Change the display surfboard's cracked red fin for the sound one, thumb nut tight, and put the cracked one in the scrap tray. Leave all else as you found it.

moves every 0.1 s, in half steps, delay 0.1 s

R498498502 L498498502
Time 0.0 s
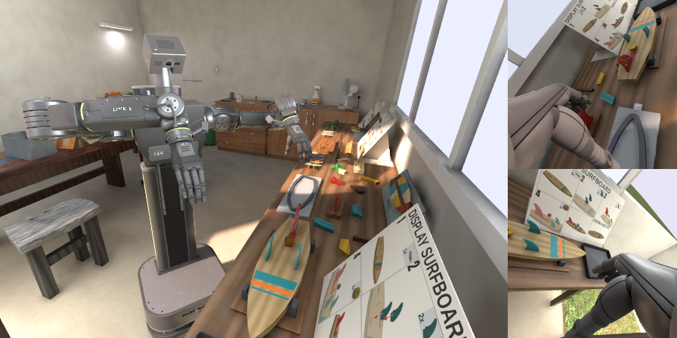C522 R464568387500600500549500413080t513490603i518589604m503589605r489590602l476588586e376531402 L540576472500600500451500587080t513510603i518411604m503410605r489410602l476412586e529561563

R498496502 L498496502
R498490502e502492500 L498488502e500488500
R496478501e500480500 L498478502e500476500
R496466501e500468500 L496466501e500464500
R496454501e500458500 L496454501e500454498
R498444502e502450500 L496442501e502444498
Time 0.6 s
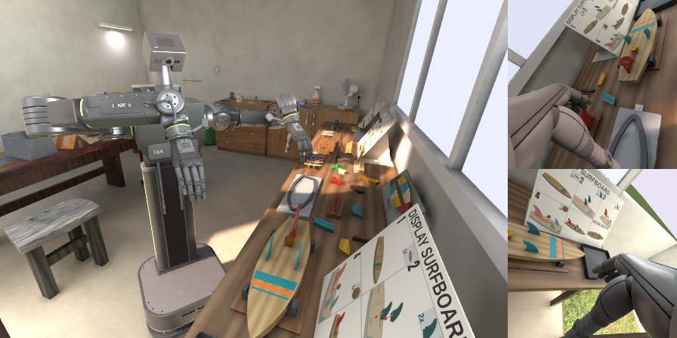C522 R464566388500600500549500413080t513490603i518589604m503589605r489590602l476588586e376528403 L540574472500600500451500587080t513510603i518411604m503410605r489410602l476412586e529558563

R498436500e502446500 L498436500e503438496
R498436500e502444500 L498436500e502436498
R496440501e502444500 L498440502e500440498
R496444501e500444500 L496442501e500442500
R496442501e502444500 L496440501e500440500
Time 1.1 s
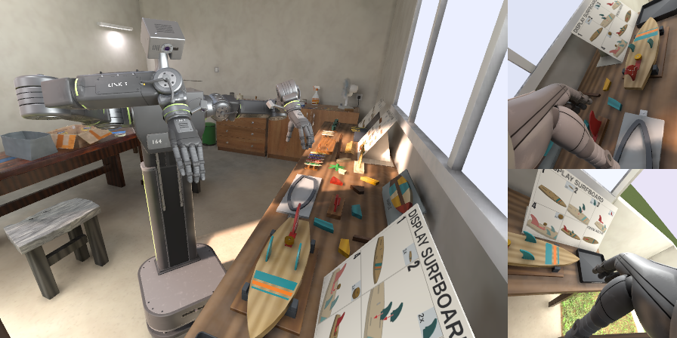C522 R464553387500600500549500413080t513490603i518589604m503589605r489590602l476588586e376517403 L540562472500600500451500587080t513510603i518411604m503410605r489410602l476412586e529547562

R498444502e502446500 L496442501e500442500
R498442502e502446500 L498442502e500442498
R498446502e502448500 L498446502e500444500
R496446499e502448500 L498446502e500444500
R496450499e500450500 L498448502e500446500
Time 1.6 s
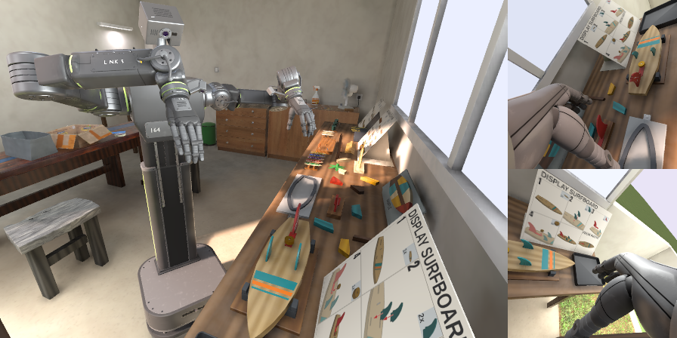C522 R464542388500600500549500413080t513490603i518589604m503589605r489590602l476588586e376505403 L540550472500600500451500587080t513510603i518411604m503410605r489410602l476412586e529535562

R496450499e500450500 L496448501e500446498
R498450502e502452498 L496450501e500448498
R498442502e502446500 L496444501e500442498
R498444502e502446500 L498444502e500442500
R496444501e502446500 L498444502e500442498
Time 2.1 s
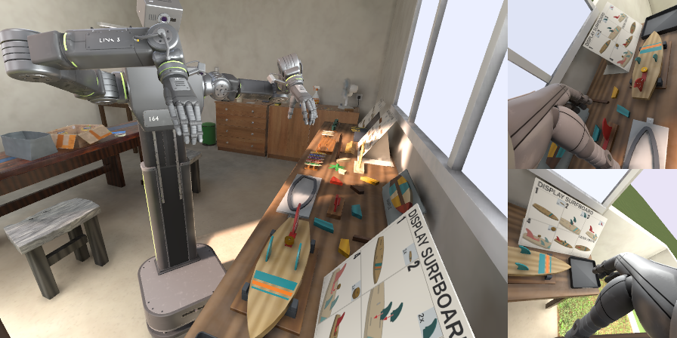C522 R464532387500600500549500413080t513490603i518589604m503589605r489590602l476588586e376495403 L540540472500600500451500587080t513510603i518411604m503410605r489410602l476412586e529525563

R496446501e500448500 L498446502e500444498
R496446501e500450500 L496446501e500444498
R496448501e502452500 L496448501e500446498
R498450502e502454500 L496450501e500448498
R498452502e502454500 L498452502e500450498
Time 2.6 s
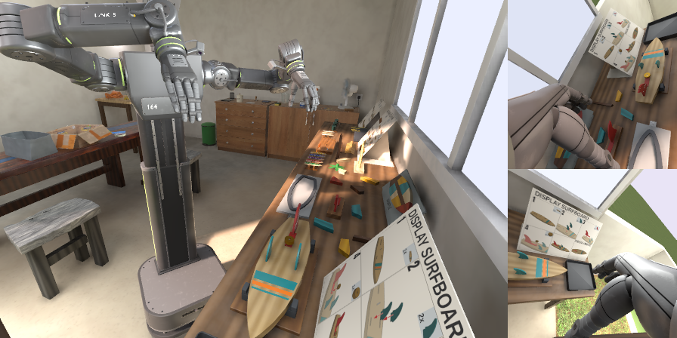C522 R464521387500600500549500413080t513490603i518589604m503589605r489590602l476588586e376484403 L540529472500600500451500587080t513510603i518411604m503410605r489410602l476412586e529514563

R498454502e502454498 L498452502e500450498
R496452501e500450498 L498450502e500448500
R496454501e500450498 L496452501e500446500
R496460501e500454498 L496460501e500452502
R496470501e502468498 L496470501
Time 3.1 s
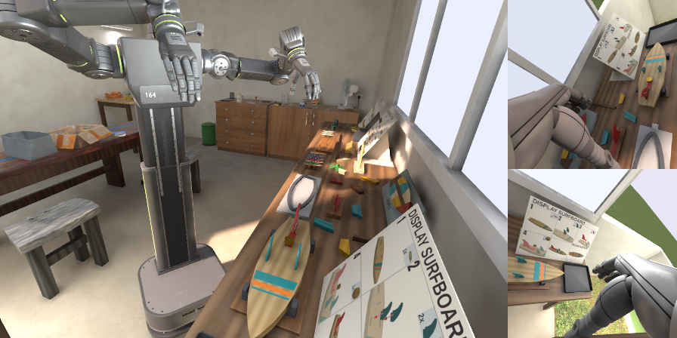C522 R464511388500600500549500413080t513490603i518589604m503589605r489590602l476588586e376474403 L540519472500600500451500587080t513510603i518411604m503410605r489410602l476412586e529504563

hold
hold
hold
hold
hold
L496498499
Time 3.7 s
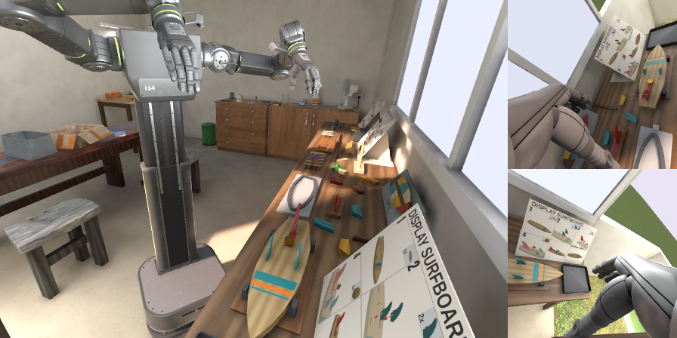C522 R464507387500600500549500413080t513490603i518589604m503589605r489590602l476588586e376470402 L540515472500600500451500587080t513510603i518411604m503410605r489410602l476412586e528500563

L494504497
L493510493500498502500e503502493
L492516490500496502500e504506491
L490522486499496504500e505510487
L489530482497496504500e504510489
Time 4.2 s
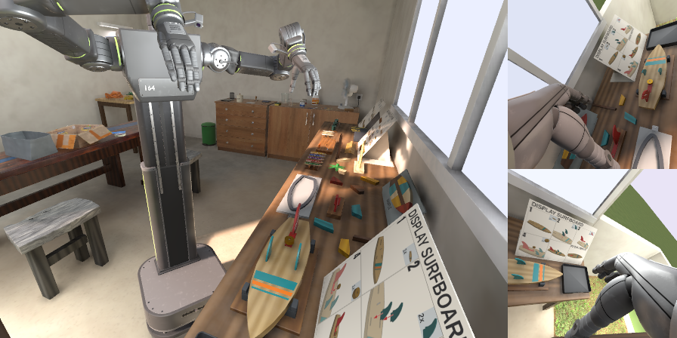C522 R464507388500600500549500413080t513490603i518589604m503589605r489590602l476588586e376470402 L539517471499600500450500587080t513510603i518411604m503410605r489410602l476412586e529500562

L486534479497494506500e505510485
L480540474497494506500e507510485
L477542471497494506500e508508481
L472548466497496506500e508512477
L468550465e509512473
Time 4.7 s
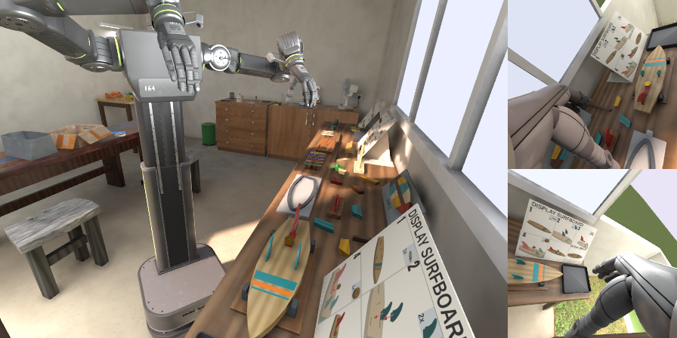C522 R464507388500600500549500413080t513490603i518589604m503589605r489590602l476588586e376470402 L536526466495600498447499585080t513510603i518411604m503410605r489410602l476412586e530503559

L464552463497498504500e510512469
L460552462497498504500e510512467
L456552461497500504500e511510463
L452552462e512506459
L450552464498502502500e513500464
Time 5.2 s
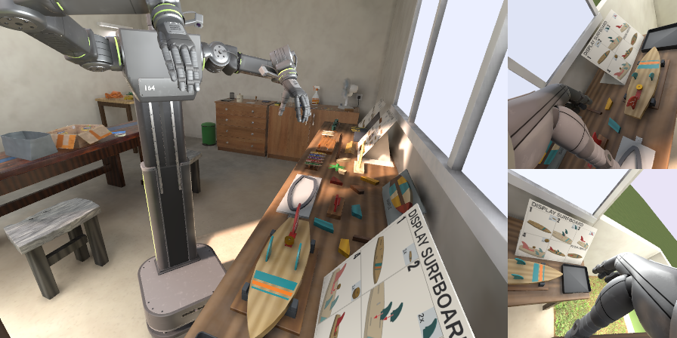C522 R464507388500600500549500413080t513490603i518589604m503589605r489590602l476588586e376470402 L529537457493600497446499584080t513510603i518411604m503410605r489410602l476412586e532505553

L451550468e513494464
L452550473498504500500e511494463
L455548479500504498500e511486461
L458546486501504496500e511484465
L465544491501504496500e509482471
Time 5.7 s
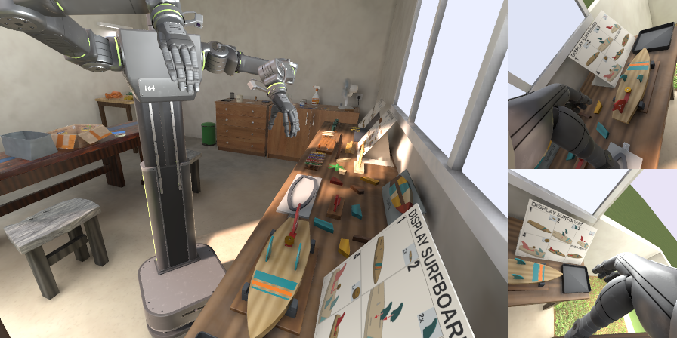C522 R464507387500600500549500413080t513490603i518589604m503589605r489590602l476588586e376470402 L520547451493600496448499585080t513510603i518411604m503410605r489410602l476412586e534504546

L470542498503504496500e509476473
L475538501503504494500e509476475
L480534506e506474477
L486532510503502494500e506476481
L490528512503502494500e505476485
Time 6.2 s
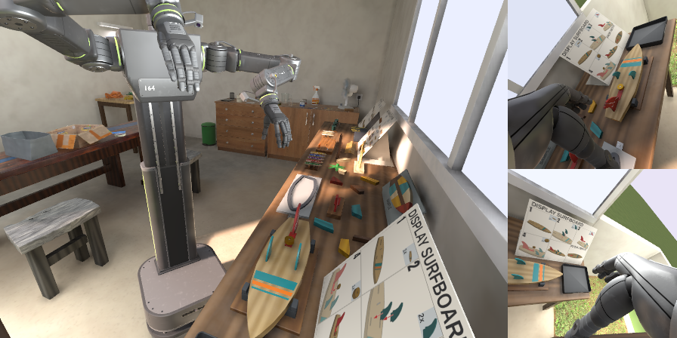C522 R464507387500600500549500413080t513490603i518589604m503589605r489590602l476588586e376470402 L515555450496600498450500586080t513510603i518411604m503410605r489410602l476412586e536499541

L493524515e503476486
L495520515503500496500e504476491
L497516514503500496500e502482490
L498512512503500496500e502486490
L500506508e501490494
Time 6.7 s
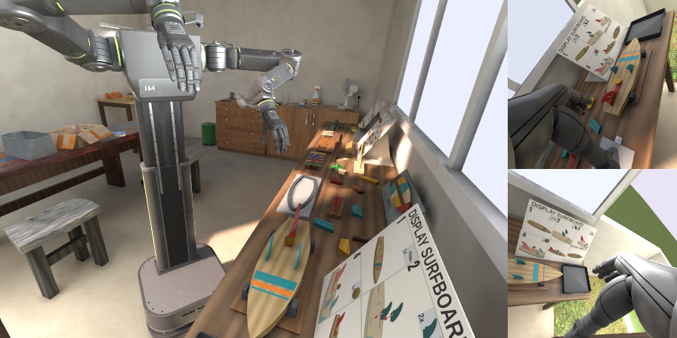C522 R464507388500600500549500413080t513490603i518589604m503589605r489590602l476588586e376470402 L514560453499600499450500587080t513510603i518411604m503410605r489410602l476412586e537494539

L499504506e501494496
Le501496496
hold
hold
hold
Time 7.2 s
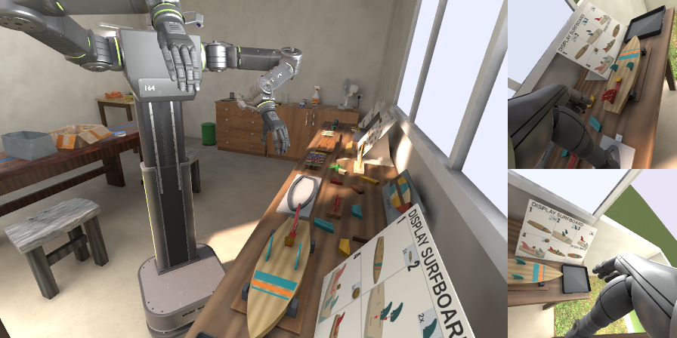C522 R464507388500600500549500413080t513490603i518589604m503589605r489590602l476588586e376470402 L514561454500600500450500587080t513510603i518411604m503410605r489410602l476412586e537493538

L498498502
hold
hold
L495496503
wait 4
B503502503
B510506508
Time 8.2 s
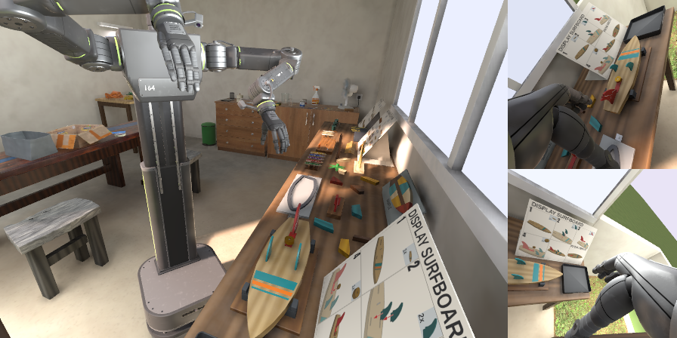C522 R464507387500600500549500413080t513490603i518589604m503589605r489590602l476588586e376470402 L514561454500600500450500587080t513510603i518411604m503410605r489410602l476412586e537493539

B520513516
B529519523
B537524530
B544528535
B548531539
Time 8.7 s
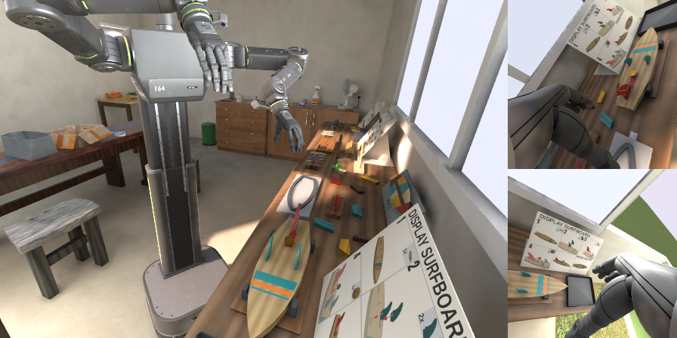C522 R484507385500600500555500416080t513490603i518589604m503589605r489590602l476588586e396470394 L530560455500600500445500583080t513510603i518411604m503410605r489410602l476412586e547493540

B550533541
B551534542
B550533541
B547531539
B542528535
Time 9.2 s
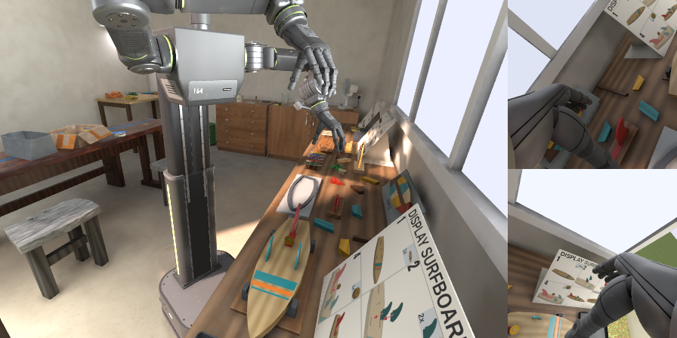C522 R532507385500600500567500426080t513490603i518589604m503589605r489590602l476588586e443470381 L567561461500600500433500574080t513510603i518411604m503410605r489410602l476412586e571493548

B536524530
B528518523
B519512515
B509506508
hold
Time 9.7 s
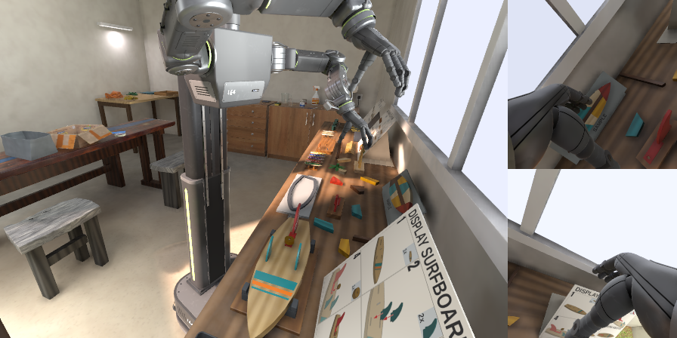C522 R564508389499600500574501433080t513490603i518589604m503589605r489590602l476588586e475469376 L591561468499600500426499567080t513510603i518411604m503410605r489410602l476412586e585493556

hold
hold
hold
hold
hold
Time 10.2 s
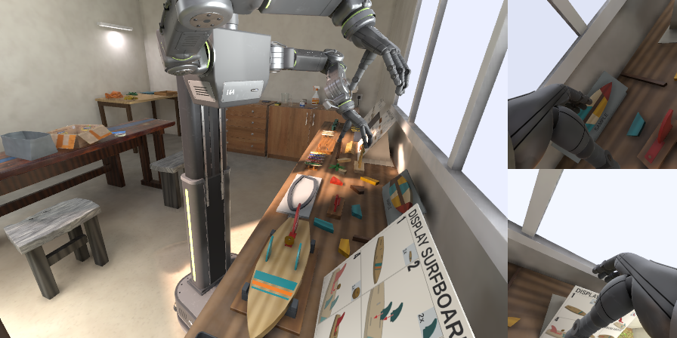C522 R564507390500600500574500433080t513490603i518589604m503589605r489590602l476588586e476470376 L591561469500600500425500567080t513510603i518411604m503410605r489410602l476412586e586493556

hold
hold
hold
hold
hold
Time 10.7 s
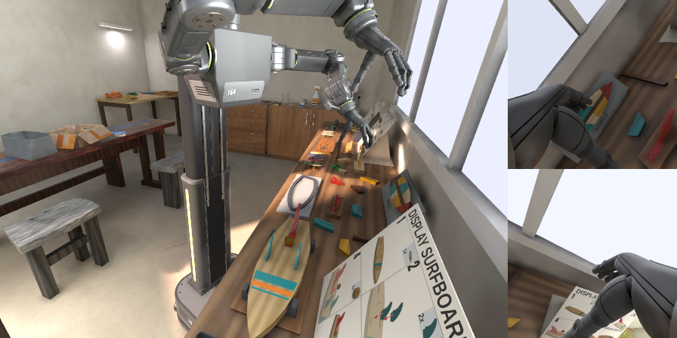C522 R564507390500600500574500433080t513490603i518589604m503589605r489590602l476588586e476470376 L591561469500600500425500567080t513510603i518411604m503410605r489410602l476412586e586493556

hold
hold
Ri501500500r500489501l500497502
Rm501500500r500467495l501480506
Ri502500500m502500500r501448473l505453495
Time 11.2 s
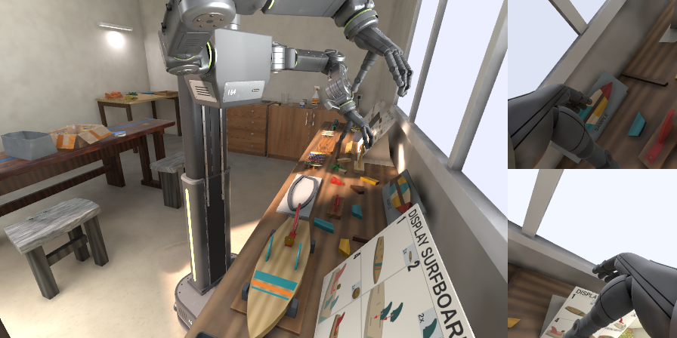C522 R565507390500600500574500433080t513490603i518589604m503589605r489588603l476587586e476470376 L591561469500600500425500567080t513510603i518411604m503410605r489410602l476412586e586493556

Rr502457459l506449471
Rr502479460l504467461
Rr501495481l501491472
Rl500500489
Rt500501500i500497501m500499500r500500497l500501495
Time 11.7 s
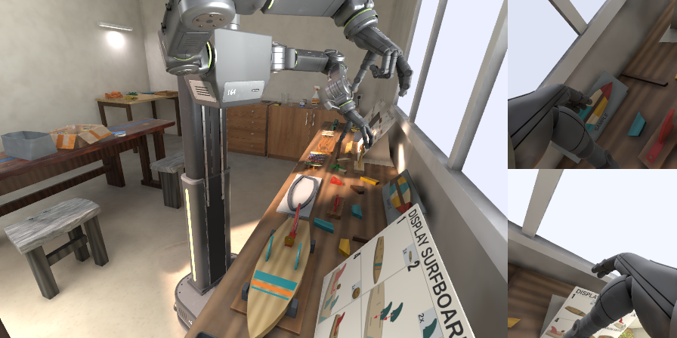C522 R565507390500600500574500433080t513489603i520589604m505589605r492534559l482532555e476470376 L591561469500600500425500567080t513510603i518411604m503410605r489410602l476412586e586493556

R490508500500498500500t500506501i500491501m500493500e494496499
R482524501500494500500t500511501i500486501m500488500e483494495
R464552499500488500500t500515501i500488500m500488500e462500485
R445584498500480500500t500513500i500490500m500488500e444520473
R429610497500474500500t500512500i500489500m500488500e431544465
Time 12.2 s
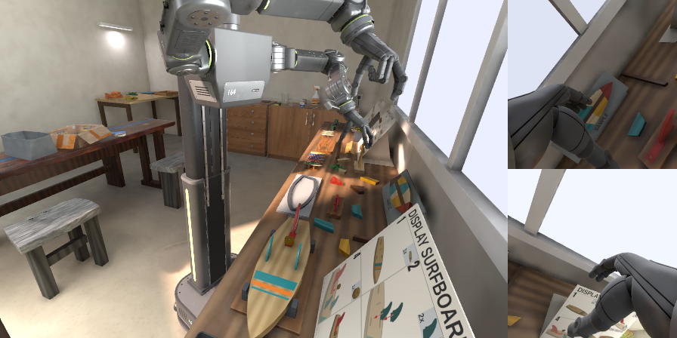C522 R563511390500600500576500435064t513500605i520576606m505579605r492534556l482533550e474469375 L591561469500600500426500567080t513510603i518411604m503410605r489410602l476412586e586493556

R419628497500470500500i500489500m500488500e424560463
R415638498500468500500t500506500i500496500m500495500e421568467
R413642498502466500500t500504500i500497500m500495500e418572472
R413642500502466500500t500504500e417574478
R413642500502466500500t500501500m500499500e417572484
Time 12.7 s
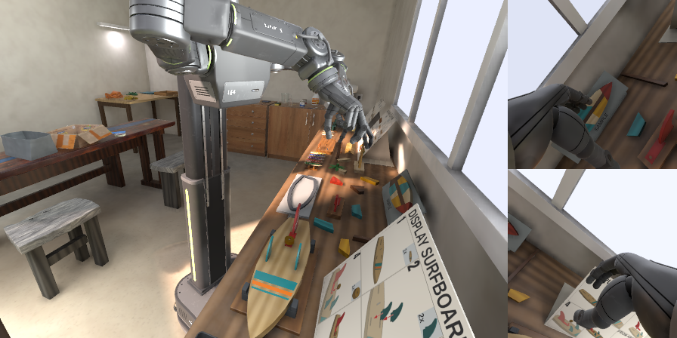C522 R548536389500600499588500452039t513513604i520564606m505565605r492534556l482533550e459480369 L591561469500600500426500567080t513510603i518411604m503410605r489410602l476412586e586493556

R413642500500466500500t501513498i500492499m500494498r500500498l501500499
R413642500500466500500t500501500i500499500m500499500r500500499l501500500
R420638501500470500500i500501500
R433632502502476500500r500500501
R451618501500482500500
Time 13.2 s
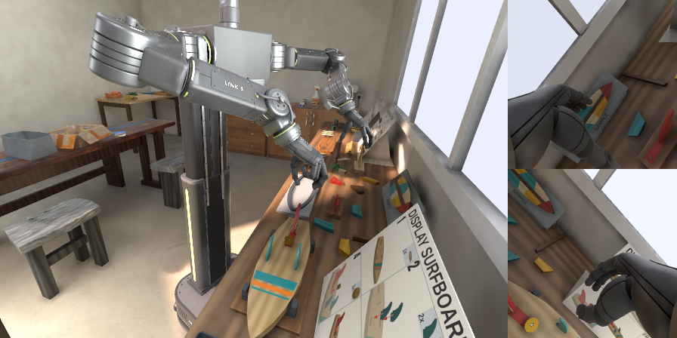C522 R531566389500600499597500474030t513518604i520561605m505562605r492534555l482533550e443495367 L591561469500600500426500567080t513510603i518411604m503410605r489410602l476412586e586492556

R469604500e497550506
R484582501500494500500e509538504
R494558501
R498534502
hold
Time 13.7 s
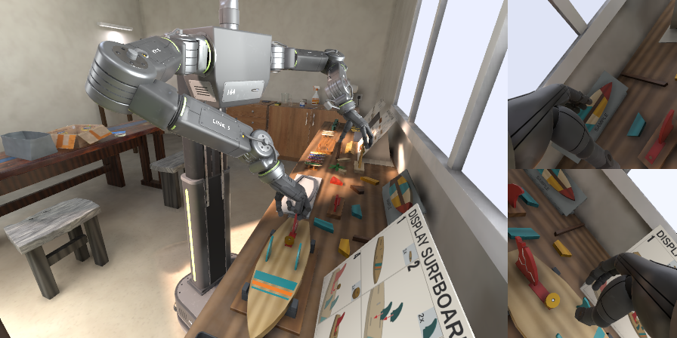C522 R524586389500600500598500483034t513516605i520562605m505562605r492534556l483533550e441504368 L591561469500600500425500567080t513510603i518411604m503410605r489410602l476412586e586493556

hold
hold
hold
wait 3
R498496502
hold
